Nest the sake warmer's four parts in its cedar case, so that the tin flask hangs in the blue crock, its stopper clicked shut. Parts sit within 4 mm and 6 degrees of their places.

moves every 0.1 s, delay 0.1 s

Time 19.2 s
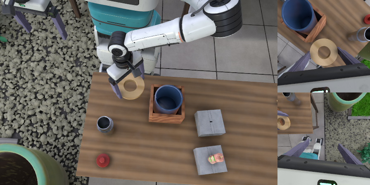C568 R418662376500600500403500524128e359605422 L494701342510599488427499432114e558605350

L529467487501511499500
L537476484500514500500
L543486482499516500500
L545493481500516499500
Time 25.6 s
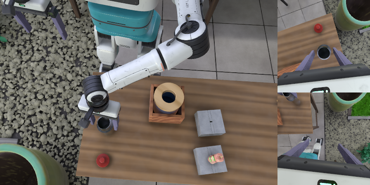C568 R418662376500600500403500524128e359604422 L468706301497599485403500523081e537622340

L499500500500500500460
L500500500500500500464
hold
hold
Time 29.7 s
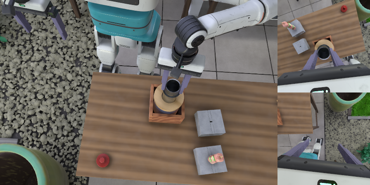C568 R418662376500600500403500524128e359605422 L530680326497599485403500523051e599620370

L500527501e501506499
L500522500
L500515500
L500509500
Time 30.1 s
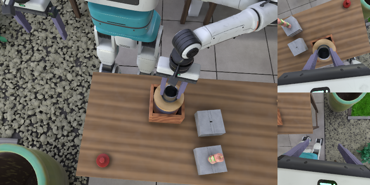C568 R418662376500600500403500524128e359604422 L530690326497599485403500523051e600623369

L500504500
hold
hold
L500501500500500500523
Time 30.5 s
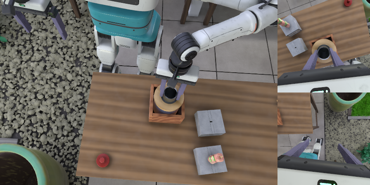C568 R418662376500600500403500524128e359604422 L530691326497599485403500523051e600623369

hold
hold
hold
hold
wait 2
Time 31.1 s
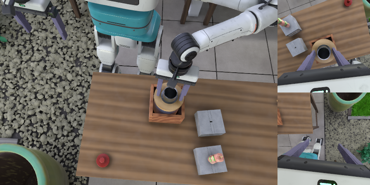C568 R418662376500600500403500524128e359605422 L530691326497599485403500523074e600623369

hold
L500489500
L499478500500500500476
L496475498
L493479494
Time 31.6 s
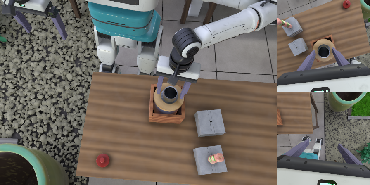C568 R418662376500600500403500524128e359604422 L529683325497599485403500523055e599621369

L484492485499500500500
L473506477498500501500e477488481
L466514472497500501500
L463517469496500501500
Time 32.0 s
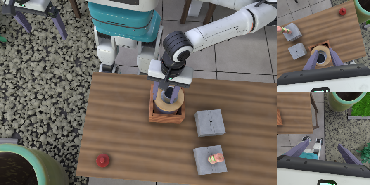C568 R418662376500600500403500524128e359605422 L519684317496598483403500523050e589616361

L461517467496500501500
L461517466496500501500
L461517466496500502500e462502478
L461517467496500502500
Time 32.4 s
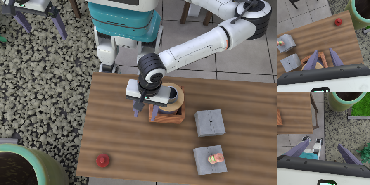C568 R418662376500600500403500524128e359604422 L502692302495598478403500523050e572616350

L461517467495500501500
L461517466495500501500
L461517466496500502500
L461517466496500502500
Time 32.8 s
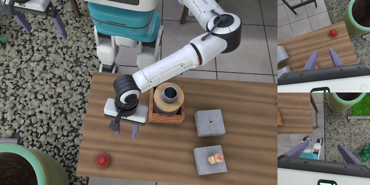C568 R418662376500600500403500524128e359604422 L485699287494596473403500523050e553621342

L461517466495501501500
L462518467495501501500
L466522471496500502500
L473527476497500501500
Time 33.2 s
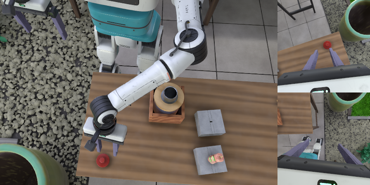C568 R417662376500600500403500524128e359604422 L469708273492595469403500523050e533631339

L484527485497500501500
L494522493
L500512497
hold
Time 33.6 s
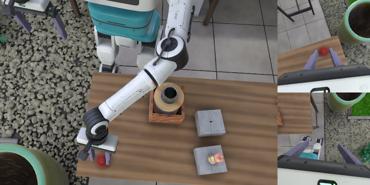C568 R418662376500600500403500524128e359605422 L465717269492594467403500523050e526638339

hold
hold
L501506499
L501513499
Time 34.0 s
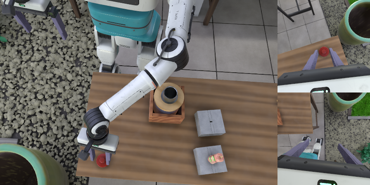C568 R418662376500600500403500524128e359605422 L465719269492594467403500523050e526639339

L500517500
L500517500
L500513499
L499508500
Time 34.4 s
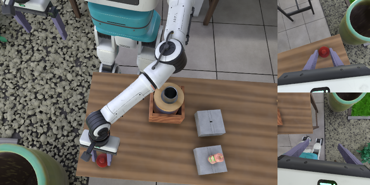C568 R418662376500600500403500524128e359605422 L465725269492594467403500523050e525643339

L499503500
L500501500
hold
L500500501500500500460
L500500500500500500460
L500500500500500500460
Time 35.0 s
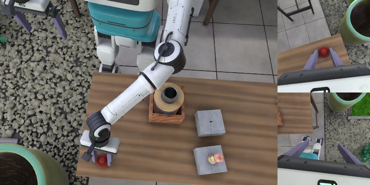C568 R418662376500600500403500524128e359605422 L465726269492594466403500523050e525643339

hold
hold
L500500500500500500466
hold
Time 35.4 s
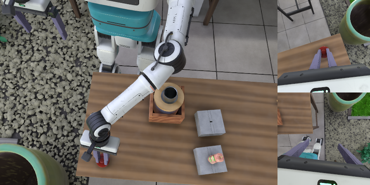C568 R418662376500600500403500524128e359605422 L465726269492594467403500523020e525643339

hold
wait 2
L500490500
L501478500
L503465502e509476500
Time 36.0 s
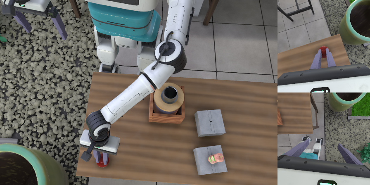C568 R418662376500600500403500524128e359605422 L465721269492594466403500523020e526641339

L507458506e514469500
L514456511e521469499
L519459516
L525465521
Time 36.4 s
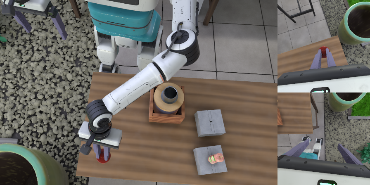C568 R418662376500600500403500524128e359604422 L470703274492594466403500523020e536627339

L530471526
L533476528
L535481530
L536483530
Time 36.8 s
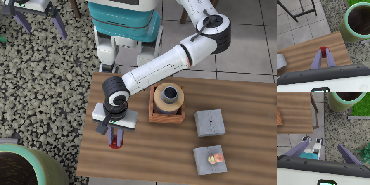C568 R418662376500600500403500524128e359605422 L484691286491593466403500524020e556617344

L536484530
L536484531e539489519
L536484531
L536484531
